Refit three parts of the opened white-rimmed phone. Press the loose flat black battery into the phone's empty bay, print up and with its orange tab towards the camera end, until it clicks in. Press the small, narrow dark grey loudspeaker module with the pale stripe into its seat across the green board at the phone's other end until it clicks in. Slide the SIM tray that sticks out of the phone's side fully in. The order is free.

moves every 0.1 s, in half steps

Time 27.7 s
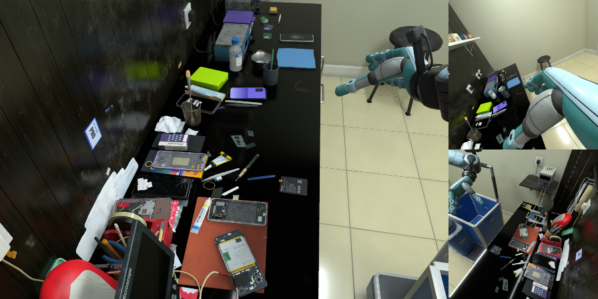C543 R565599410438556556566499575114t518487647i525624648m505625649r485625645l467623622e686556382

hold
Rm500498500
Ri497500500m500477498r500488501l500497501
Ri495500500m500448482r500451492l502474508
Ri494500499m502437454r502431465l507437495
Rm503456450r503443437l509429461
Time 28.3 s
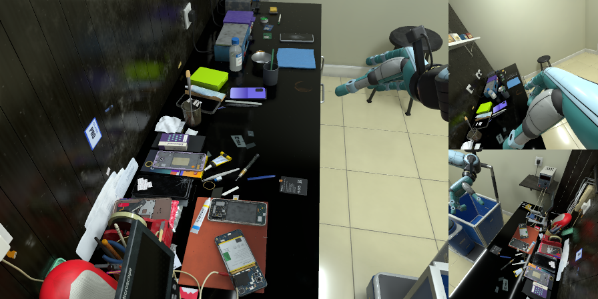C543 R565599410438556556566499575086t518487647i519621649m506561615r486560621l471572625e686556382

Ri498502499m502482466r503475446l506456446
Rl501489459
Rm500499492l500501485
Ri499500500r500500498l500501494
R498508502500498500500t500503501i500496500l501501496
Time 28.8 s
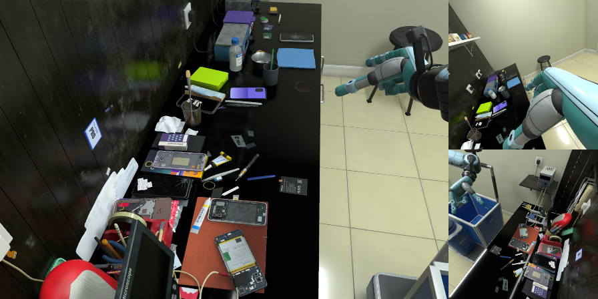C543 R565599410438556556566499575081t518487647i518621649m507552590r488548579l474546574e686556382

R495520503498496498500t500507501i500493500
R488544506497492493500t500510501i500491500
R482568508494486488500t500511500i500491500
R473594510493482486500t500510500i500490500
R468612513491478484500t500510500i500489498
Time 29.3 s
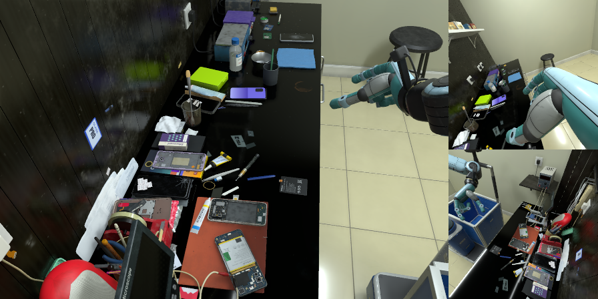C543 R561612411438561549560497580058t518503648i518604649m507552589r488548579l475546571e684556382

R466624515489476483500t500510500i500489492
R466628515490474481500t500510495i500495495
R465630517488474481500t500510489i500496492
R464632514490472479500t500506498i500496499m500500499r500500499
R463630516490474481500t500510504i501486493m500500496r500500497l500501497
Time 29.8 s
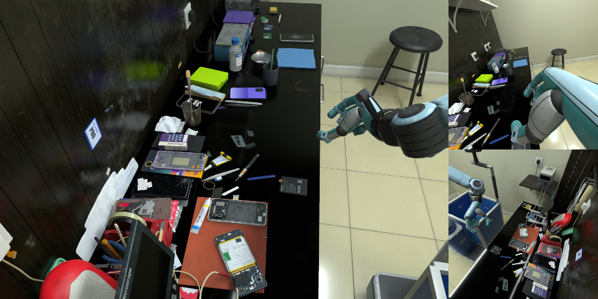C543 R554638414439572533545496589037t518517643i518592641m507552588r488548578l475546571e677558382

R464632514490472481500t500498500i500500498m501500500r500500501l501500500
R463630516488474481500t500501494i500503500m500500501r500500501l500500501
R463630516488474481500t500507494i500498501m500500499r500500499l500500499
R463626516489476483500t499498497i499503499m500500501r500500501l500500501
R464620514491478486500t500498500i500501499m500500501r500500501l501500500
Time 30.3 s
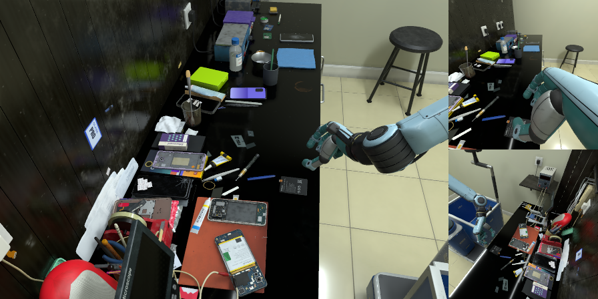C543 R547665417445581517528498596032t518521640i518590638m508552588r488548578l475547570e665561383

R466608513494482488500t500503500i500497499m500500498r500500498l500500499
R471594510496488491500t500498497i500502500m500500501r500500501l500500501
R478574507497492495500m500500501r500500501l500500501
R483552504
R491532504498498498500
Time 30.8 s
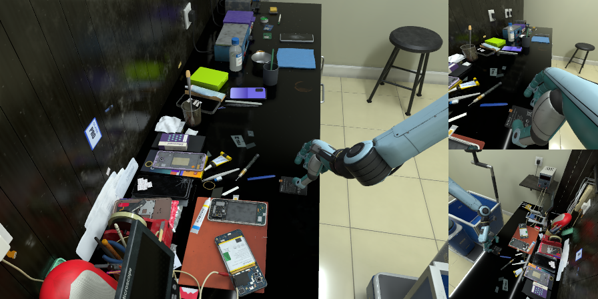C543 R542682418448584511520500598037t518518637i518593638m507552588r488548579l474547571e653566384

hold
hold
hold
R500500500
R500508500
R498518500
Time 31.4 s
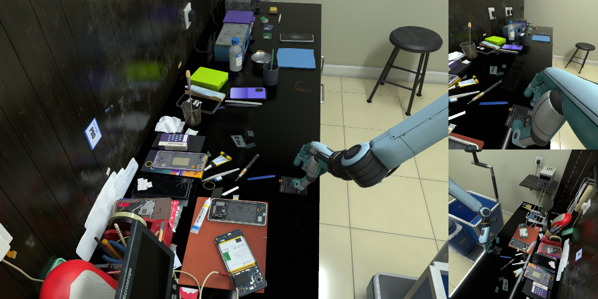C543 R541684418448585511520500598037t518517637i518593638m507552588r488548579l474547571e651567384

R498536500
R500548502500498502500
R500552502
R502548502
R500538500
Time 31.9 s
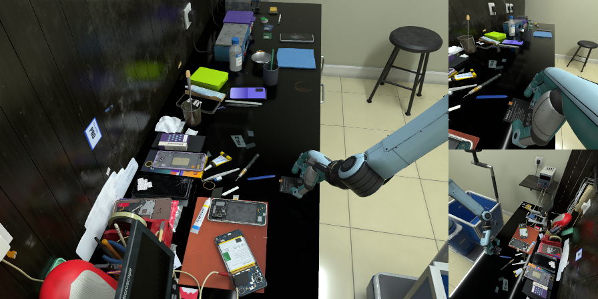C543 R541693419448585510520500598037t518517637i518593638m507552588r488548579l474547571e647570384

R500528500
R500520500
R500512500
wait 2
Ri500501500
hold
Rt499500500
hold
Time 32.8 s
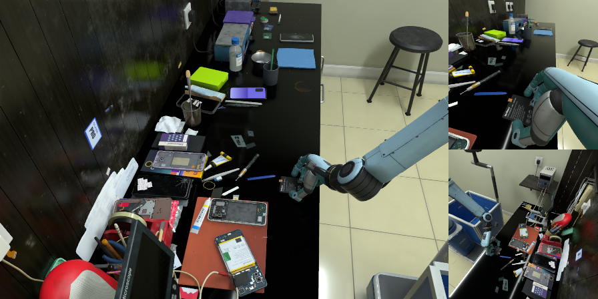C543 R541696419448585510519500598037t519518636i518594637m507552588r488548579l474547571e644572384

Rt500504494i500497494
R500506500t501505492i501495492
Rt501505493
Rt499501501i500498500
R498500500t499503503i501493501m500500498r500500498l501500499
